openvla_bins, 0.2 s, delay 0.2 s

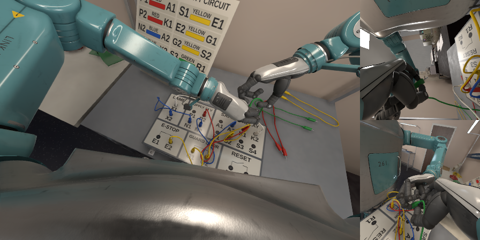R 201 -40 342, -21 77 60, -96 -27 1, 12, tips 17 28 106, 18 66 107, 6 44 75. L 211 -23 353, 87 7 48, -34 -60 72, 1, tips 19 -34 106, 19 -56 107, 6 -45 62. Base. Camera 1354, 0 -44 -90

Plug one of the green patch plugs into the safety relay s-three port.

128 128 128 128 128 128 32 128 128 128 128 128 128 128 128 128 128 128 128 128 128 128 0 128 128 128 128 128 128 128 128 128 128 128 128
